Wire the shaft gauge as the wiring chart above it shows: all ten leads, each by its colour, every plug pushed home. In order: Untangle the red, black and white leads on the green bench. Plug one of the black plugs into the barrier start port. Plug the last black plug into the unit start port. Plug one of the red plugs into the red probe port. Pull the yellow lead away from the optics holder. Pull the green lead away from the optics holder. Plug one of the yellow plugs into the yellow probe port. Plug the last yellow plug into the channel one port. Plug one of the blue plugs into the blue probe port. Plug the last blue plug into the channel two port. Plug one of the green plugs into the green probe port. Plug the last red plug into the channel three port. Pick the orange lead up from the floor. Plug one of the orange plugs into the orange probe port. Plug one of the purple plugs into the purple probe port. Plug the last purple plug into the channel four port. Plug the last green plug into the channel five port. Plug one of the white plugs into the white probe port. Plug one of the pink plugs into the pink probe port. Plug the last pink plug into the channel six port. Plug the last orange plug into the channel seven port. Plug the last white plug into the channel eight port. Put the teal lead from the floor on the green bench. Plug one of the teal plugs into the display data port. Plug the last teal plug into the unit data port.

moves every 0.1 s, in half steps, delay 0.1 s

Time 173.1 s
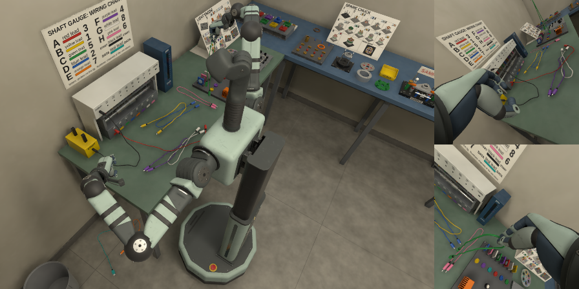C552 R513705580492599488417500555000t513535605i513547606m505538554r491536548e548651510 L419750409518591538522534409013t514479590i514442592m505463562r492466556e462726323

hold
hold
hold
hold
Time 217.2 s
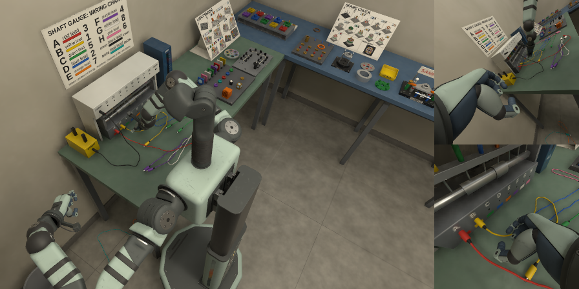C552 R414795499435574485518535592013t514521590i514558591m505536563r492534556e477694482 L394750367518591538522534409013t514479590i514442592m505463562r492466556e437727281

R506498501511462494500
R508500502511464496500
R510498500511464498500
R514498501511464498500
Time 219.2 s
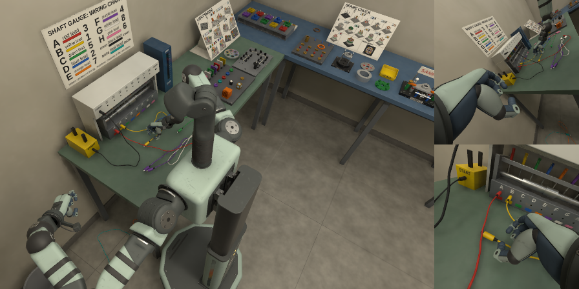C552 R438801492470586459420500559013t514521590i514558591m505536563r492534556e492696495 L394750367518591538522534409013t514479590i514442592m505463562r492466556e437726281

hold
hold
R500500498
R491508494500498502500
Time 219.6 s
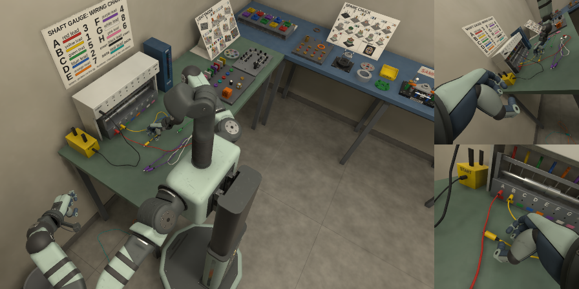C552 R438802492470586459420500560013t514521590i514558591m505536563r492534556e491697495 L394750367518591538522534409013t514479590i514442592m505463562r492466556e437726281

R482516488
R478524486498496502500
R478526488
R488526489
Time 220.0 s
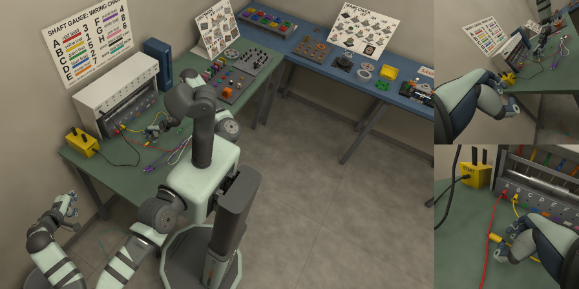C552 R434805489470585458419500558013t514521590i514558591m505536563r492534556e489701495 L394750367518591538522534409013t514479590i514442592m505463562r492466556e437726281

R495524493
R500520498
R502516498
hold
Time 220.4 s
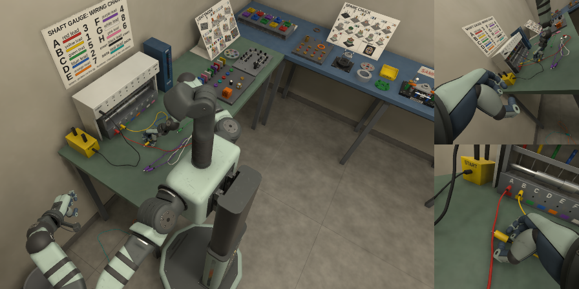C552 R432810488470585457418500558013t514521590i514558591m505536563r492534556e487706494 L394750367518591538522534409013t514479590i514442592m505463562r492466556e437726281

R502504498
hold
hold
Ri500500501
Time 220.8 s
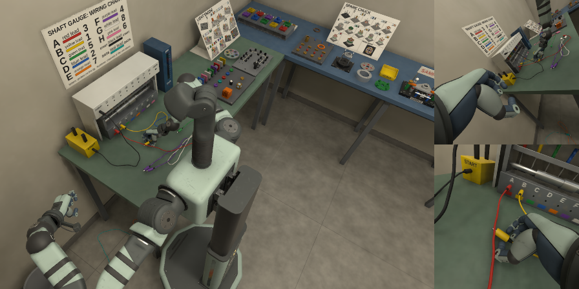C552 R432811488469585458419500558013t515521590i514558591m505536563r492534556e486707494 L394750367518591538522534409013t514479590i514442592m505463562r492466556e437726281

R502502498t500502501i500498501m501500500
R502498498t500505501i500496501
Rt500505500i500495500
R504498501i501495500
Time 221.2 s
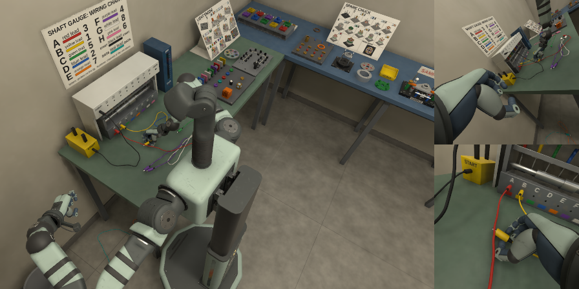C552 R432810488470585458419500558009t515524591i514555592m505536563r492534556e486707494 L394750367518591538522534409013t514479590i514442592m505463562r492466556e437726281

Ri501495500
Rt500501500i501495500
R502498500i500497500
Rt500502499i500496498m500500499r500500499
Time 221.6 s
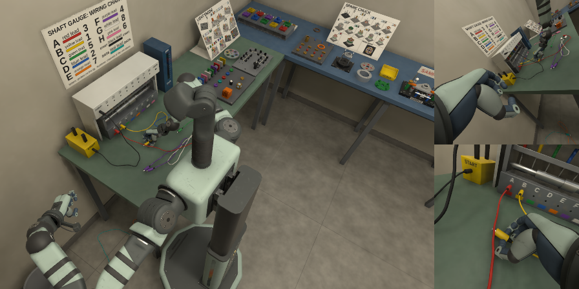C552 R432810488470585458418500558005t515526591i515550592m506536563r492534556e486706494 L394750367518591538522534409013t514479590i514442592m505463562r492466556e437726281

R502496500502500498500t501507497i501493496m500500497r500500497
R504488501509500494500t501511495i502489494
R504480503516500489500m500500497r500500498
R506480503524500482500m500500497r500500498
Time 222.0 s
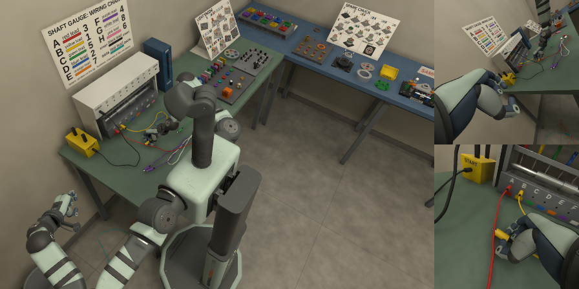C552 R432809488473589463419500558002t515527590i515548591m506536560r492534553e485702492 L394750367518591538522534409013t514479590i514442592m505463562r492466556e437726281

R505482505529500479500r500500498
R505482505529498477500m500500497r500500498
R505484505529498477500t501510495r500500498
R507484505531500478500
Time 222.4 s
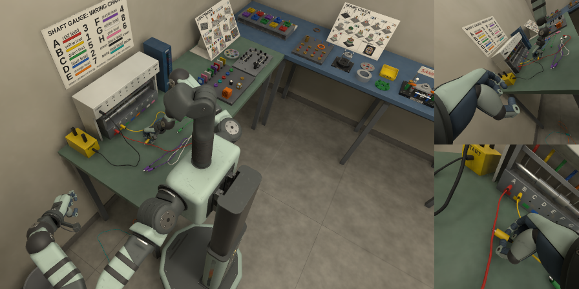C552 R434806490488598482418500557002t515527590i515548591m506537556r492534550e478692482 L394750367518591538522534409013t514479590i514442592m505463562r492466556e437726281

R507486505531500479500m500500498r500500498
R505486505526500483500
R505490505519500487500
R504494503510500492500i502490495m500501498r500501499
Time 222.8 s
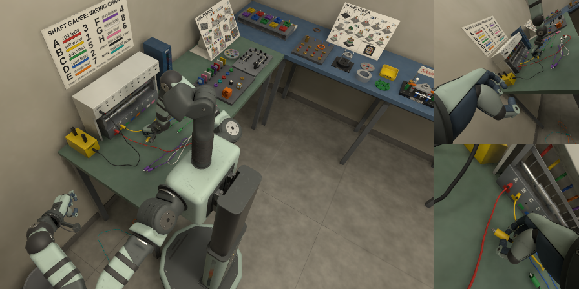C552 R435803491499600499418500558002t514527590i515548591m506537554r492534549e473688473 L394750367518591538522534409013t514479590i514442592m505463562r492466556e437726281

hold
hold
Rr500501499
R502494500500502500500t502512494i502487492
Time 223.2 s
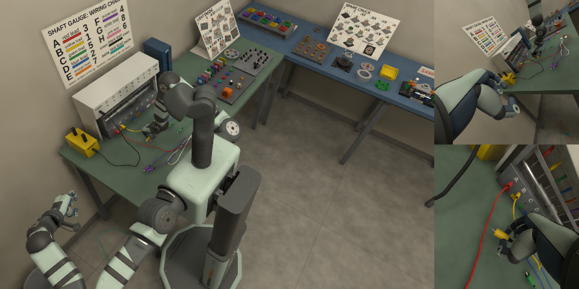C552 R435803492502600502418500558003t514528590i516548591m506538553r492535548e471688470 L394750367518591538522534409013t514479590i514442592m505463562r492466556e437726281

R498482500496508499500t502514493i502486491
R494464499492516498500
R492446500489524496500i502486491
R490436500485530495500
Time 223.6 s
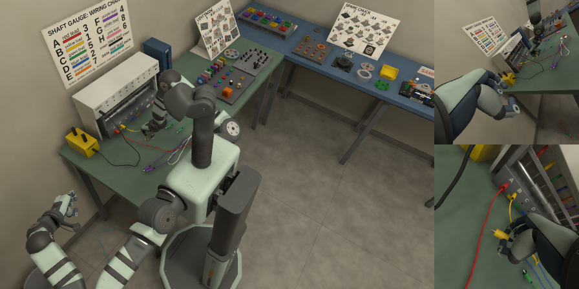C552 R434796491503600497425504566002t514528590i516548591m506538553r492536547e473682469 L394750367518591538522534409013t514479590i514442592m505463562r492466556e437726281

R485438501484534497500
R484446501484536497500
R484458501482536497500
R482468499482534499500
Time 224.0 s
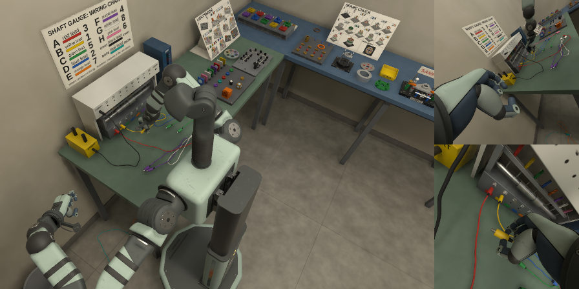C552 R431786491503599486441513580002t514528590i516548591m506538553r492536547e477675466 L394750367518591538522534409013t514479590i514442592m505463562r492466556e437726281

R482472499482534500500
R484472499484534501500
R484472499484534501500
R484472499483534503500
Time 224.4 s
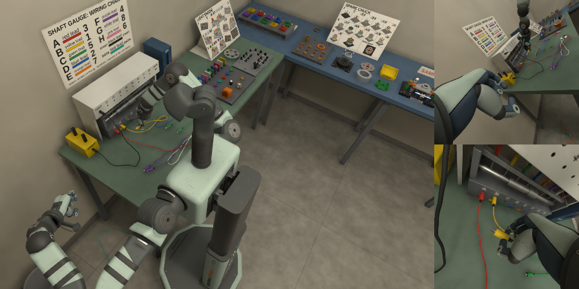C552 R426779490498596472465526590002t514528590i516548591m506538553r492536547e479673467 L394750367518591538522534409013t514479590i514442592m505463562r492466556e437726281

R484472499483534503500
R484474499483534505500
R484474499485534505500
R484472499484534507500
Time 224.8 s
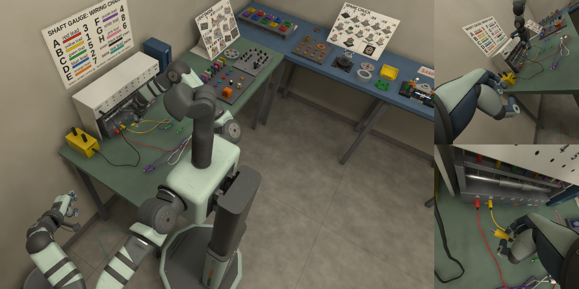C552 R422774489488592463484535592002t514528590i516548591m506538553r492536547e480672468 L394750367518591538522534409013t514479590i514442592m505463562r492466556e437726281

R484472497484534507500
R486472497484534507500
R486474497486534508500
R484472499486534509500
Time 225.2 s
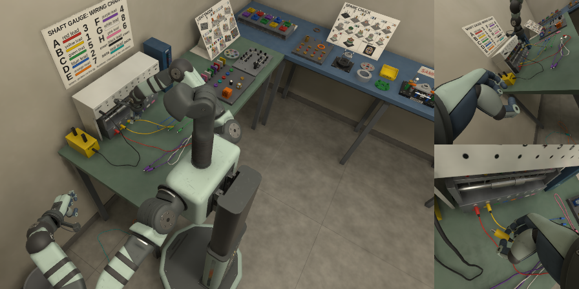C552 R417768488472586457507546588002t514528590i516548591m506538553r492536547e483671471 L394750367518591538522534409013t514479590i514442592m505463562r492466556e437726281

R484472497486534511500
R486474497486534511500
R489474496487534512500
R491474496487534512500
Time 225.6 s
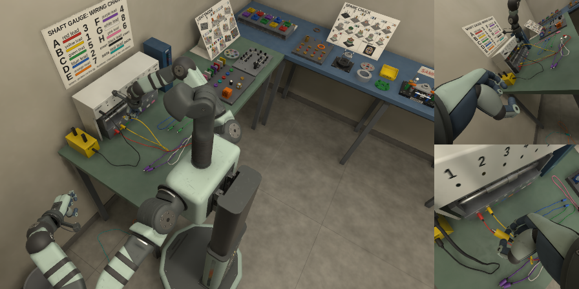C552 R413762488455579458524556579002t514528590i516548591m506538553r492536547e486671474 L394750367518591538522534409013t514479590i514442592m505463562r492466556e437726281

R491474496489534512500
R490476498489534512500
R487478502491530513500
R480482506494524511500
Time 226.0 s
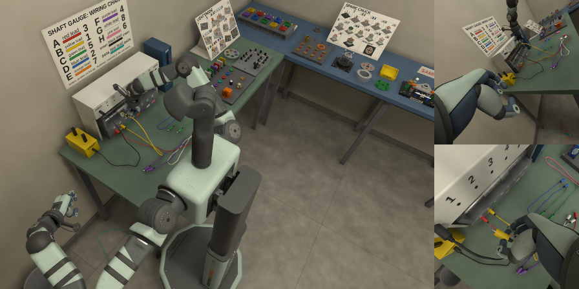C552 R410757487439571465536564567002t514528590i516548591m506538553r492536547e488670476 L394750367518591538522534409013t514479590i514442592m505463562r492466556e437726281

R470490517497516507500
R463496521497508504500
R465498522
R476498518
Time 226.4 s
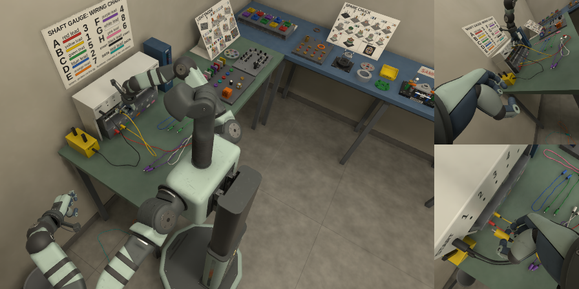C552 R402756491434568468539567563002t514528590i516548591m506538553r492536547e484674475 L393750367518591538522534409013t514479590i514442592m505463562r492466556e437726281

R490498510t504514493
hold
hold
hold
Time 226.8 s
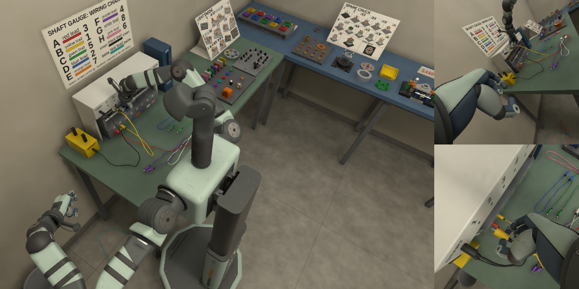C552 R401756492434568468539567563002t516528590i516548591m506538553r492536547e483675475 L394750367518591538522534409013t514479590i514442592m505463562r492466556e437726281

hold
hold
R484500509497500495500
R469500514496500491500
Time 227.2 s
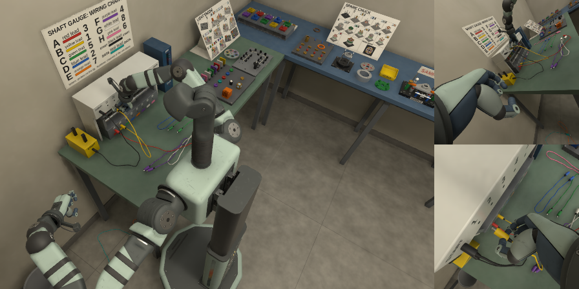C552 R399756493435569468540567563002t516528590i516548591m506538553r492536547e482676474 L394750367518591538522534409013t514479590i514442592m505463562r492466556e437726281

R471502513495500493500
R484500509
R494498509
R497496507
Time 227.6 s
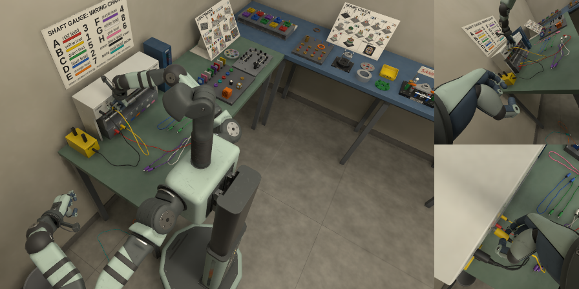C552 R394756495438570466542567561002t516528590i516547591m506538553r492536547e477680472 L393750367518591538522534409013t514479590i514442592m505463562r492466556e437726281

hold
hold
hold
hold
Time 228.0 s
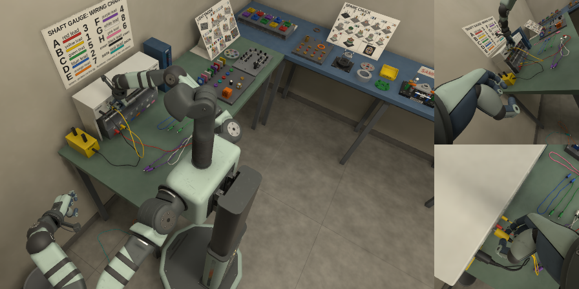C552 R394756495437570466542567561002t515528590i516547591m506538553r492536547e476681472 L394750367518591538522534409013t514479590i514442592m505463562r492466556e437726281

hold
R497498506t502515493i503485490
R493496507t502516492i503485489
R488496508
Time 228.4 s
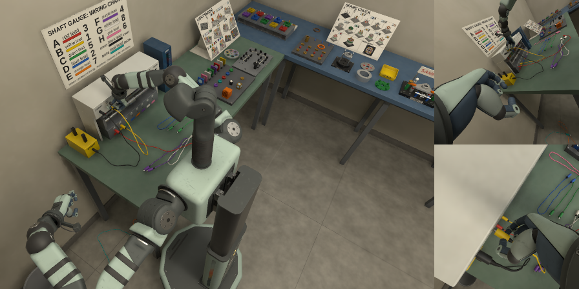C552 R393756495437570466542567561002t514528590i515548591m506538553r492536547e476682472 L394750367518591538522534409013t514479590i514442592m505463562r492466556e437726281

R488494508
R488494508
R486494509
hold
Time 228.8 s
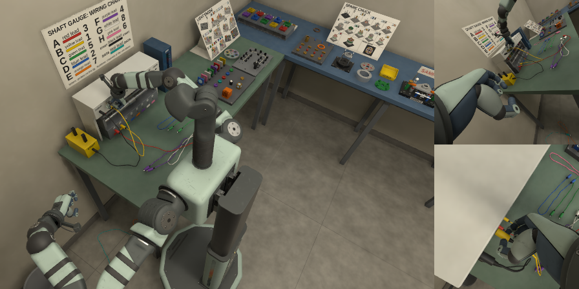C552 R392755496438570466543567561002t514528589i515548591m506538553r492536547e474684471 L394750367518591538522534409013t514479590i514442592m505463562r492466556e437726281

R493496505502500502500
hold
hold
R495496503
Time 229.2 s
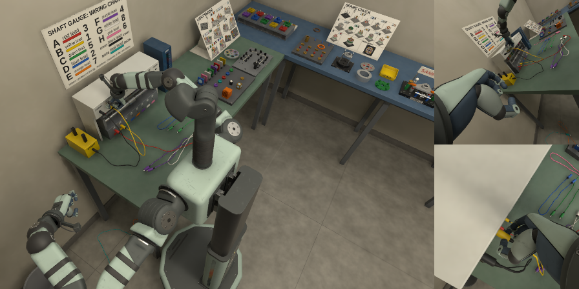C552 R392756496437570467543567561002t513528589i515548591m506538553r492536547e474684471 L394750367518591538522534409013t514479590i514442592m505463562r492466556e437726281

R497498504
R500498502
R502498502
R502498502
hold
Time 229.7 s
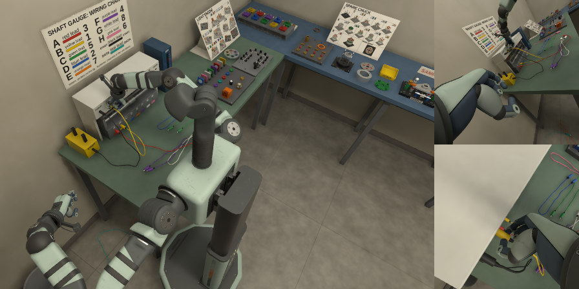C552 R392756496437570467542567561002t514528589i516548591m506538553r492536547e475683471 L394750367518591538522534409013t514479590i514442592m505463562r492466556e437726281

hold
Rt502508497i502491495
Rt499500500i500499500
Rt500499500i499500500
Ri499500500
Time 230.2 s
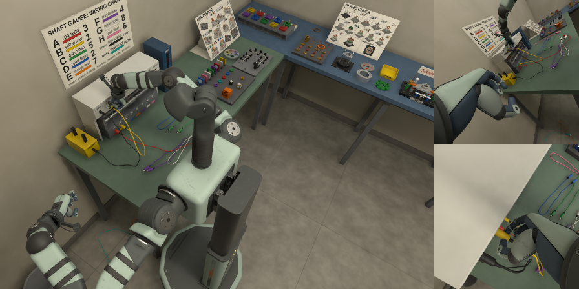C552 R392756496437570467542567561004t514527590i516549592m506538553r492536547e475683472 L394750367518591538522534409013t514479590i514442592m505463562r492466556e437726281

Rt501499500i500500499
Ri500500499
Rt500495500i500505499
Rt500492501i499509499m500499504r500499504
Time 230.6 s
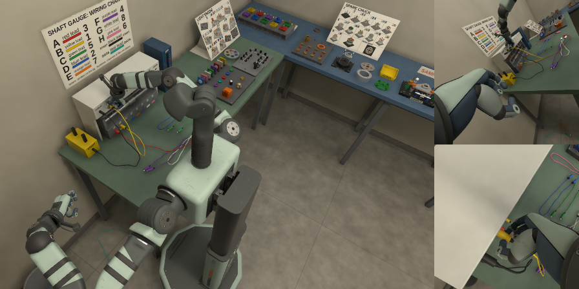C552 R392756496437570467542567561006t514526590i515550591m506538553r492536547e475683471 L393750367518591538522534409013t514479590i514442592m505463562r492466556e437726281

Rt500494501i499508500m500500505
Rt500499501i499504501m500500505r500499505
Ri500500501m500500505r500499504
Rm500500504r500499504
